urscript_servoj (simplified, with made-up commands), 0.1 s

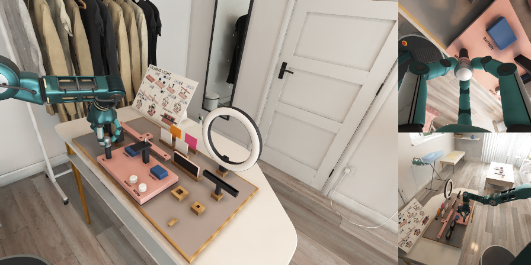R joints -25 41 45 37 -104 61, 489 268 129, 2 7 -100, 83 -56 -2, 27, tips 0 -22 152, 18 10 152, -19 11 152. Torso joints 811. Base. Camera 672 -444 595, 21 84 -51, 98 -18 11
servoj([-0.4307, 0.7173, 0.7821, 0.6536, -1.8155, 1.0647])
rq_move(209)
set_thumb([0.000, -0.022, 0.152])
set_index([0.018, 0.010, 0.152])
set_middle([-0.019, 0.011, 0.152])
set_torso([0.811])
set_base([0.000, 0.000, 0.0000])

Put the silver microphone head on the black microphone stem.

servoj([-0.4308, 0.7232, 0.7571, 0.6510, -1.7997, 1.0527])
rq_move(235)
set_thumb([0.000, -0.014, 0.149])
set_index([0.008, 0.005, 0.148])
set_middle([-0.007, 0.006, 0.147])
set_base([0.000, 0.000, -0.0001])
